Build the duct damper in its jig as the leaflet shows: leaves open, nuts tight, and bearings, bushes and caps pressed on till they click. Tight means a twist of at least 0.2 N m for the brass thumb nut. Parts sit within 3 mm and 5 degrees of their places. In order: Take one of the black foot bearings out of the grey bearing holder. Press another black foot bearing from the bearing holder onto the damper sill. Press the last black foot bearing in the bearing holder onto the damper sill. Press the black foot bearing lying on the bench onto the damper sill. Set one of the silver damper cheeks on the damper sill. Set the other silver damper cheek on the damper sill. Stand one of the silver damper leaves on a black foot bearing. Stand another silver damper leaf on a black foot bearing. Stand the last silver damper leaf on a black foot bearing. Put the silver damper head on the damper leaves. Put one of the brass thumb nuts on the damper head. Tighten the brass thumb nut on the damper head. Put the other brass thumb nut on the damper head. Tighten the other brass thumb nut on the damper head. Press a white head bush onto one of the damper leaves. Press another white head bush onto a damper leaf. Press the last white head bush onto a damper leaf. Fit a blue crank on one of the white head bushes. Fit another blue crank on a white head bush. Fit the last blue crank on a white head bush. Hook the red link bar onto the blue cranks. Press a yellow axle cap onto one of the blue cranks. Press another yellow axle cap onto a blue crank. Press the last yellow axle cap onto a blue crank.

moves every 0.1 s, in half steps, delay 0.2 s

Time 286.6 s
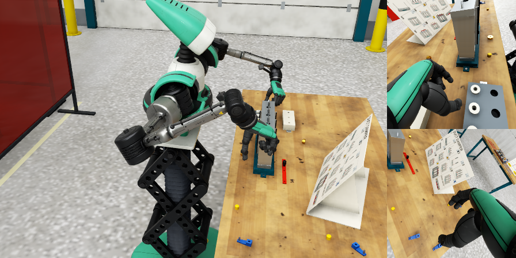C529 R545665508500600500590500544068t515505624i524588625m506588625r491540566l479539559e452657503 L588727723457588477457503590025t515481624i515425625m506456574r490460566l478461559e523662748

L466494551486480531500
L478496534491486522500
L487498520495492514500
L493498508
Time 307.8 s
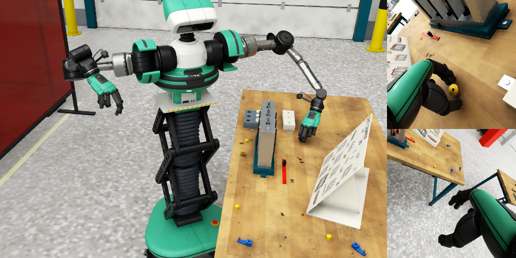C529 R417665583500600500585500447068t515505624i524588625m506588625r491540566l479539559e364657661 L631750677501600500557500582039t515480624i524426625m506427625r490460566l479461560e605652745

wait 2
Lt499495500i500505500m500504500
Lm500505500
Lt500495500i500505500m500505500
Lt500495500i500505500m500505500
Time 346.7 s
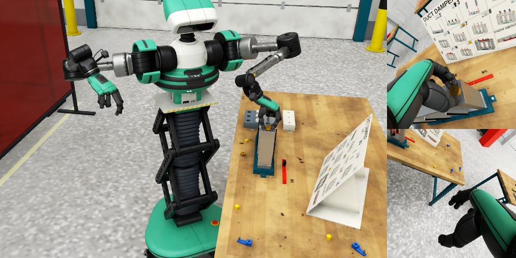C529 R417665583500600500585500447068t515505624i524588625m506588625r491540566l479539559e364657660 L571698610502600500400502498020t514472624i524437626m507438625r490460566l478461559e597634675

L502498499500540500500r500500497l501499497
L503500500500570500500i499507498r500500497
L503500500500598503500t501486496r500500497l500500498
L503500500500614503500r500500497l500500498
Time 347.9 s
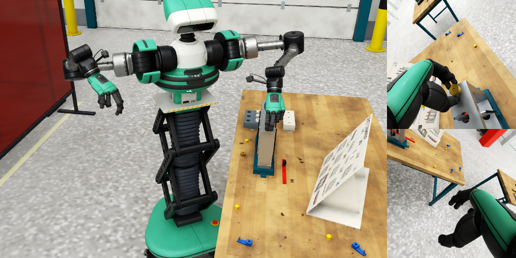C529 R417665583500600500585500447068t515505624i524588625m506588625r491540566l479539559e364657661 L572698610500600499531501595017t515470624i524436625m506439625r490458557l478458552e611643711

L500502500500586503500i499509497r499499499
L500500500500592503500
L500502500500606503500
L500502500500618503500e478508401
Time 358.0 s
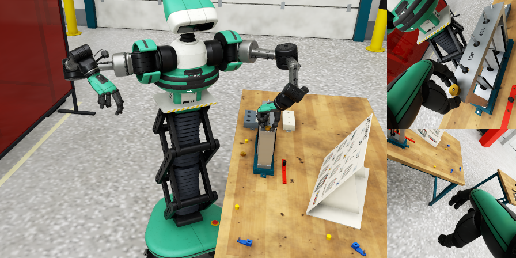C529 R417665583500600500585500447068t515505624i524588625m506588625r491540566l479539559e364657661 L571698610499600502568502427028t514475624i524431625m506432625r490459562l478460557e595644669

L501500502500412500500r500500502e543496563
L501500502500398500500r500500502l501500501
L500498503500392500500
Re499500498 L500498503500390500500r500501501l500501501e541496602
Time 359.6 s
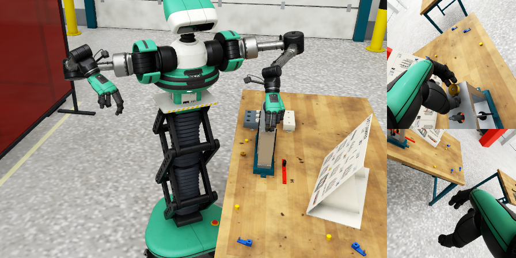C529 R417665583500600500585500447068t515505624i524588625m506588625r491540566l479539559e364656661 L571698611499600499478501598029t515475624i524431625m506432625r490460566l479461560e611642706

L499498498499430496500t500491500i499506500m500505500e480482430
Re500504500 L500498500500458497500t500496500i499506500m500505500
Lt501499499i500502499m500502499
L501500502t502494498i500503499m500505498r500500499l500500499
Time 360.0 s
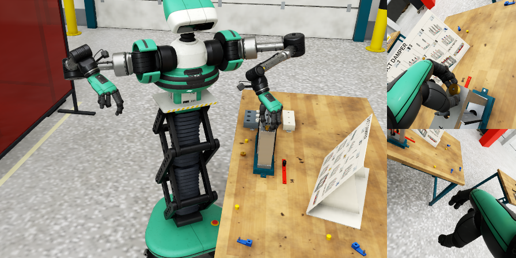C529 R417665583500600500585500447068t515505624i524588625m506588625r491540566l479539559e364656661 L571698610500600498428502569020t514471625i524436626m506435626r490460566l479461560e608639693

L501500502502502499500t503488496i499505498m500506497r500500497l500500497
L501500502502522499500t502490498i499504499m500505498l501500497e504494519
L500500500501546502500i499504499r500500497
L500500500501574502500t500490498i499505499r500500497l501499497
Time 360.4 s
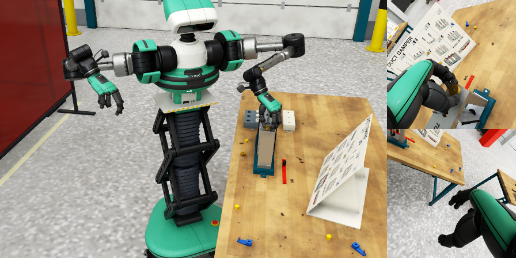C529 R417665583500600500585500447068t515505624i524588625m506588625r491540566l479539559e364657661 L571698610501600498427502568019t515470624i524437625m506436625r490460564l479461558e608639694

L500500500500594503500m500505498
L500500500500598503500t500489497r500500497l500500498
L500500500498596501500t500488496i499507498m500506498r500499497l500500498e506516548
L499500498498592501500t500487496m499507498l500500498
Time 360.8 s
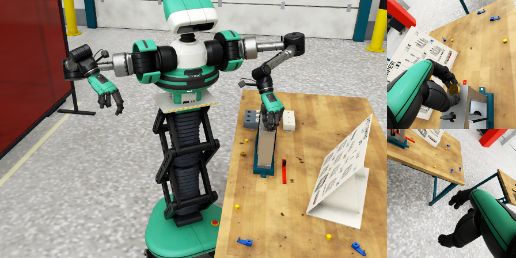C529 R417665584500600500585500447068t515505624i524588625m506588625r491540566l479539559e364657661 L571698610500600499476501597019t515470624i524436626m506436625r490460560l479460555e611643708

L499500498498588504500r500499498l500499498
L500500500498584504500
L500500500498574501500
L499500498498558501500t500486496r499499499l500499499
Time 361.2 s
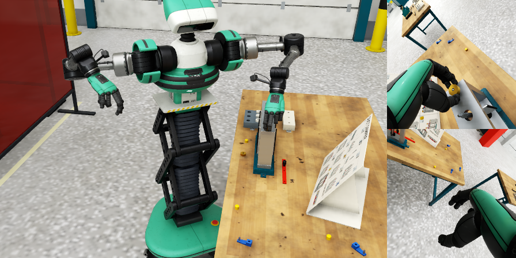C529 R417665584500600500585500447068t515505624i524588625m506588625r491540566l479539559e364657661 L572698610499600499547501588018t515470624i524437625m505437625r491459557l479460552e611646710

L497500500498534501500e498498481
hold
Lt498486496m501503498r500498499l500499500
hold
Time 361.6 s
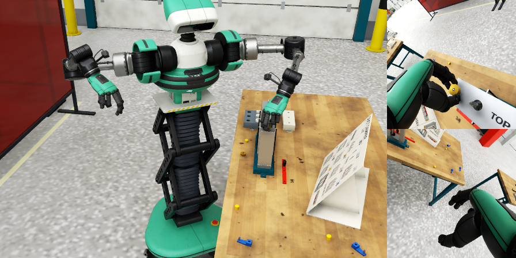C529 R417665583500600500585500447068t515505624i524588625m506588625r491540566l479539559e364656661 L572698610498600499569502572018t516470624i524437625m505439625r490458556l478459551e611646707

Lt499490498i499505499m500503499r500499500
L498500501502500499500t500497500i500501500m499501500r500501500l500501500
Lt501500500i500499500m499500500
Lt501501500i500499500m500499500r500501500
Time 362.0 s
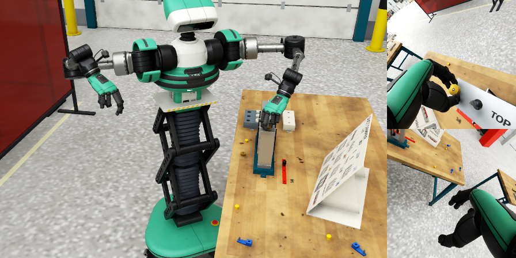C529 R417665583500600500585500447068t515505624i524588625m506588625r491540566l479539559e364656661 L572698610498600499569502572019t515471625i524436626m505438625r490457556l478458551e611646707

Lt500502500i500498500m500498500
Lt500502500i500497500m500497500
Lt500503500i500496500m500496500
Lr500500501l501500501
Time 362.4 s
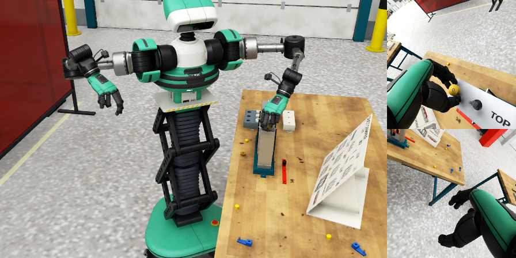C529 R417665583500600500584500447068t515505624i524588625m506588625r491540566l479539559e364656661 L571698610498600499569501572024t516473625i524434626m505436625r490458556l478459551e611646707

Lt500501500m501497500r500501504l500500503
Lr500501503l501501503
Lr500501506l501502505
Ll501501504
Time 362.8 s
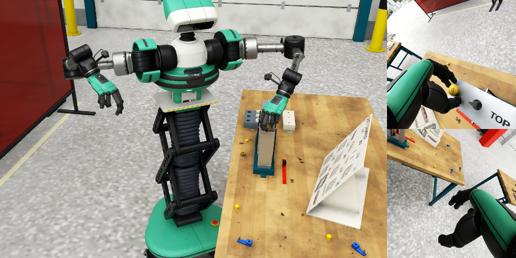C529 R417665583500600500585500447068t515505624i524588625m506588625r491540566l479539559e364656661 L571698610499600499569501572029t516475625i524431626m506432625r490459559l478459554e611646707

Lr500500504l500501504
Lr500500502l500500502
Lr500500502l500500502
Lt499500500
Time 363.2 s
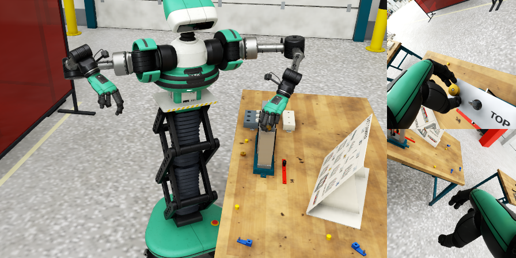C529 R417665583500600500585500447068t515505624i524588625m506588625r491540566l479539559e364656661 L572698610499600499569501572029t515475625i524431626m506431625r490460566l478461560e611646707

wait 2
Lt500498500i500502500
Lm500501500
L502500499t500499500
hold
L502500499
Lt500499500i500502500
Lt500494500i500506500m500505500
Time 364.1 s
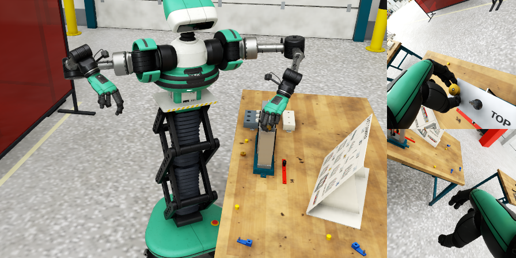C529 R417665583500600500585500447068t515505624i524588625m506588625r491540566l479539559e364656661 L572698610498600499569501572026t515474625i524433626m506432625r490460566l478461560e611646706

Li500506500
Lt500494499i500502499m500505500
Lt500500499i500501499m500505500
Lt500497499i500503499m501500500
Lt501487497i499509498m500504498r500500499l501500499
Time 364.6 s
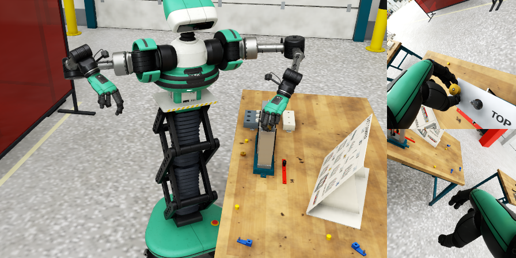C529 R417665583500600500585500447068t515505624i524588625m506588625r491540566l479539559e364656661 L572698610499600499569502572020t515471625i524436626m506438626r490460566l478461560e611646706

Lt502478493i498512497m499508496r500500497l501500497
Lt503472490i497515495m499511495
Lr500500497l501500497
Lr500500497
Ll500500498
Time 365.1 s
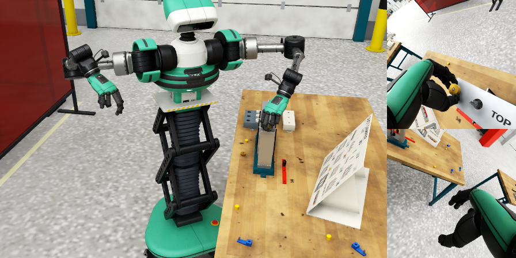C529 R417665583500600500585500447068t515505624i524588625m506588625r491540566l479539559e364656661 L572699610498600499569502572016t514469624i524437626m506438625r490460562l479461557e611646706

Lr500500497l500500498
hold
Lt504474490r500499497l500499498
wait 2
L500498500500512500500r499499499l500499499
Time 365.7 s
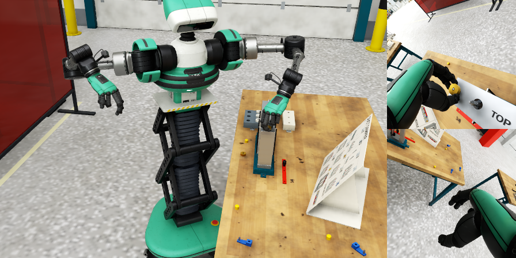C529 R417665583500600500585500447068t515505624i524588625m506588625r491540566l479539559e364656661 L572698610498600499569502572016t514469624i524437626m506438625r490459558l479460553e611646706

L500498500500522500500
L498498501500526500500
L498498501500528500500i498516494r500499499l500499499
L498498501500528500500
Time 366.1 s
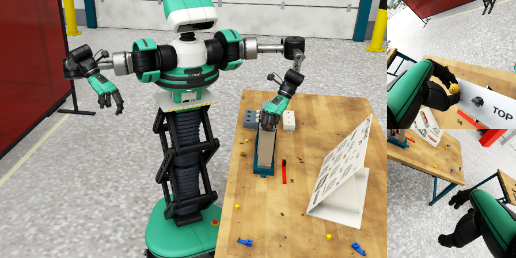C529 R417665583500600500585500447068t515505624i524588625m506588625r491540566l479539559e364656661 L572698610499600500578501563016t516469624i523436626m506439625r490458557l478459552e611646704

L500498503500528500500
L500498503500528500500
L500498503500526500500
L500498503500526500500
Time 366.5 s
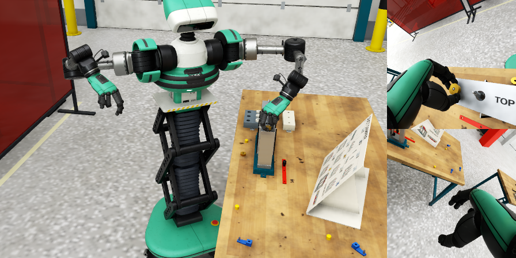C529 R417665583500600500584500447068t515505624i524588625m506588625r491540566l479539559e364656661 L572699610499600500589501546016t517468624i524436626m506439625r490458556l478458551e610647700

L500498503500528500500e495498476
L498498504500528500500t500475490
L498498504500526500500
L500498503500520500500
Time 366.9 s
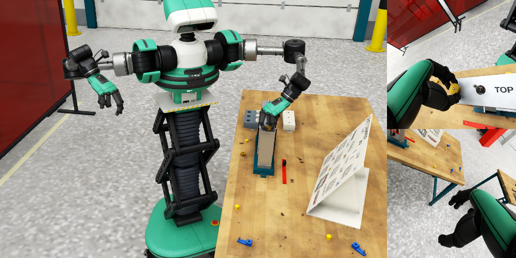C529 R417666583500600500584500447068t515505624i524588625m506588625r491540566l479539559e364657661 L572699610499600500596501527016t517468624i524436626m506440624r490458556l478458551e609648695

L501498504501514502500
L501498504500510500500
L498498504500510500500t498475490m500508496
L500498503500510500500
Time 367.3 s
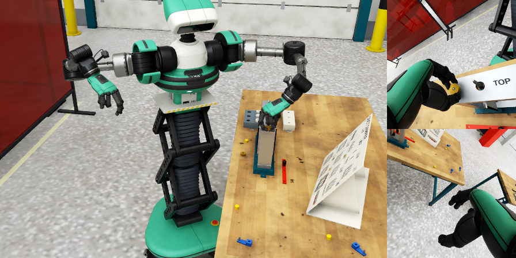C529 R417665583500600500585500447068t515505624i524588625m506588625r491540566l479539559e364657661 L572699610498600500599502516016t517468624i524436626m506440624r490458556l478458551e608648692

L501498504500510500500
L499498506502510499500
L500498503502510499500
L500498503500508500500
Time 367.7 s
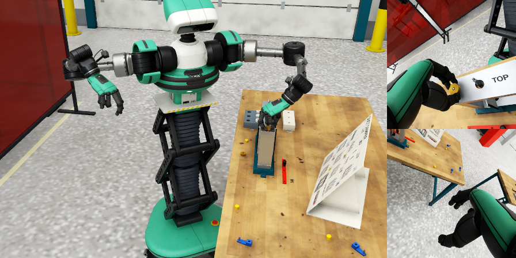C529 R417665583500600500585500447068t515505624i524588625m506588625r491540566l479539559e364657661 L572699610498600500600502509016t517468624i524436626m506439624r490458556l478458551e608648690

L501498504500508500500t497475490e498492497
L501498504500510500500
L500498503500512500500
L501498504500518500500
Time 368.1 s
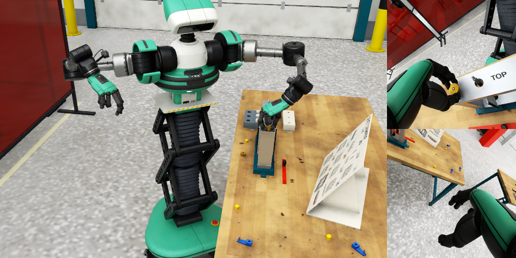C529 R417665583500600500585500447068t515505624i524588625m506588625r491540566l479539559e364657661 L572699610498600500600502502016t517468624i524436626m506439624r490458556l478458551e607647688

L501498504500522500500
L500498503502520499500
L500498503502514499500t496476490
L500496503500512500500
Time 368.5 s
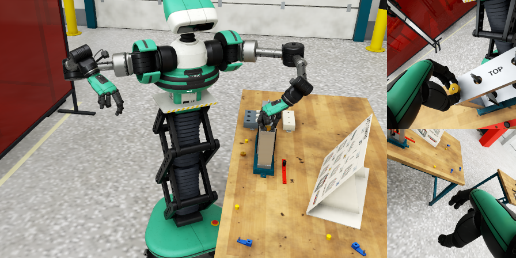C529 R417665583500600500585500447068t515505624i524588625m506588625r491540566l479539559e364657661 L572699610498600501600502490015t517468624i524436626m505439624r490458556l478458551e606648685

L500496503500510500500
L500498503499510498500
L501498504499510498500
L501496504500506500500
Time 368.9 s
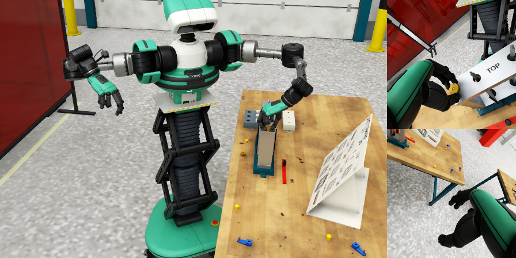C529 R417665583500600500585500447068t515505624i524588625m506588625r491540566l479539559e364657661 L572699610498600501599502483015t517468624i524436626m505439624r490458556l478458551e605648683

hold
Lt495476491
hold
L500498503500502500500
L501498504500508500500
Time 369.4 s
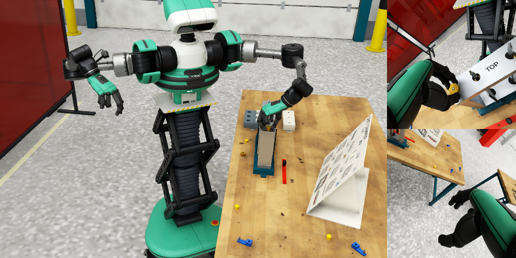C529 R417665583500600500585500447068t515505624i524588625m506588625r491540566l479539559e364657661 L572699610498600501598502481015t517468624i524436626m505439624r490458556l478458551e604648683

L500496507500512500500
L500498507502510499500t494476490i497517494
hold
hold
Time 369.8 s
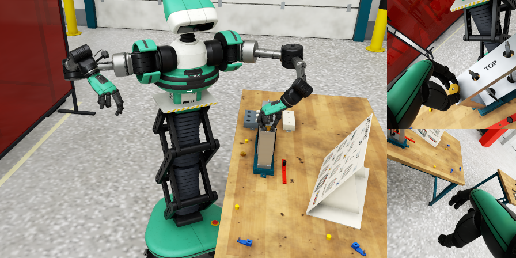C529 R417665583500600500585500447068t515505624i524588625m506588625r491540566l479539559e364657661 L572699610498600501597502476015t516468624i524436626m505439624r490458556l478458551e604648682

L502496506500508500500
L503498508500514500500
hold
L502496509500506500500
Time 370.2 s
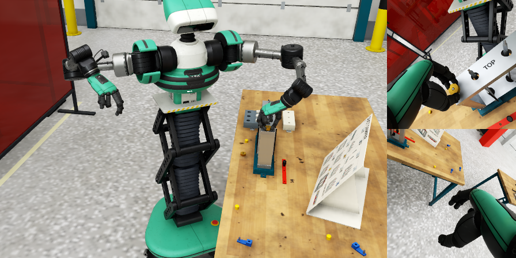C529 R417665583500600500584500447068t515505624i524588625m506588625r491540566l479539559e364657661 L572699610498600501596502471015t516468624i525437626m505439624r490458556l478458551e603648680

hold
hold
hold
L503498508500508497500t494477491m501510496
L504498509502514499500
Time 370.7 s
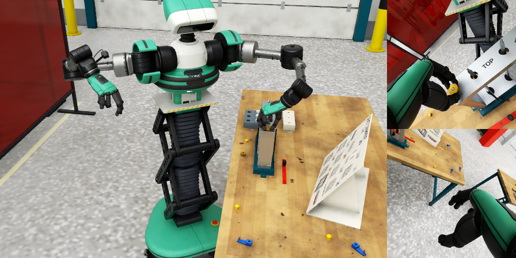C529 R417665583500600500585500447068t515505624i524588625m506588625r491540566l479539559e364657661 L572699610498600501595502469015t515468624i524437626m505439624r490458556l478458551e603648680

L504496509500510500500
hold
L504498509
hold
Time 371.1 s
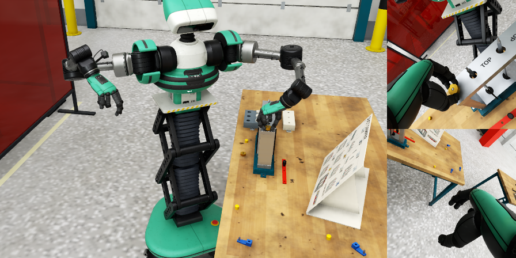C529 R417666583500600500585500447068t515505624i524588625m506588625r491540566l479539559e364657661 L572699610498600501593502464015t514468624i524437625m505438625r490458556l478458551e603648679

hold
L504498509502494499500e503490508
L504498509502484499500
L504498509502474499500
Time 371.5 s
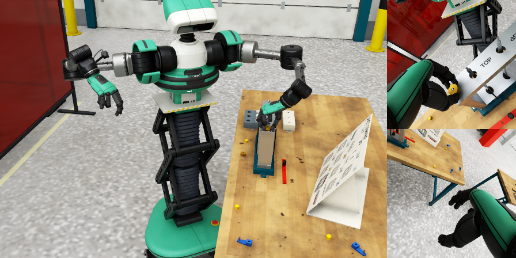C529 R417666583500600500585500447068t515505624i524588625m506588625r491540566l479539559e364657661 L572699610498600501594502466015t514468624i524438625m505438625r490458556l478458551e603648680

L503498508500466500500
L503498508500464500500t498477491i497514495
L505498506500464500500
L504498505502468499500t502477491m501513494
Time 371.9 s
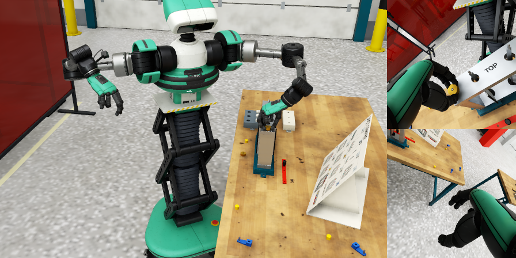C529 R417665583500600500585500447068t515505624i524588625m506588625r491540566l479539559e364657661 L572699611498600500600502491015t509467624i524439625m505436625r490458556l478458551e606648686

L502498503500476497500t503483495i498510497m500511496
L502498503499486498500t502494499i499503499m500504499
Lt501501500i500499500m499500500
L504498502t502501500i500498500m500499500
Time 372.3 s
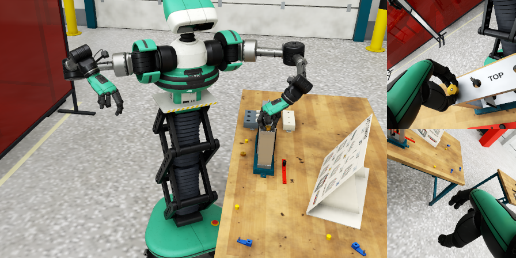C529 R417665583500600500585500447068t515505624i524588625m506588625r491540566l479539559e364657661 L572699611498600500600501505016t507468624i525439625m505436626r490458556l478458551e608648690

Lt502502500i500498500m500499500
Lt501502500i500498500m500499500
Lt501506500i499495500m500496499r500501501l500501501
Lt503505501i499494500m501496499r500503503l500500503
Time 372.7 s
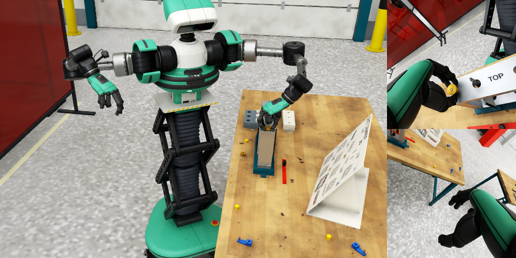C529 R417665583500600500585500447068t515505624i524588625m506588625r491540566l479539559e364657661 L572698611499600500600501506022t509471624i525435626m505432626r490458556l478458551e608648691

Lt505504501i499496500r500502506l500501504
Lt504501500i500499500m501500500l501503504
Lt503500500i500501500m501502500r500500503l501502504
Lr500500502l501501504
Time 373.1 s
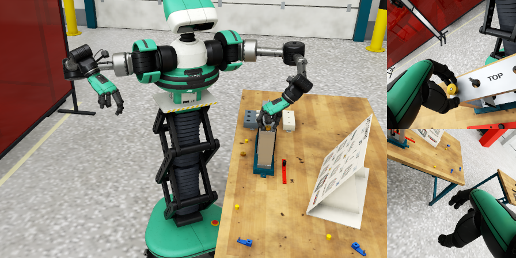C529 R417665583500600500585500447068t515505624i524588625m506588625r491540566l479539559e364657661 L573698611499600500600501506031t513475625i524431626m506429625r490460561l478460555e608648691

Lr500500502l500500502
Lr500500502l500500502
Lr500500502
Lr500500502
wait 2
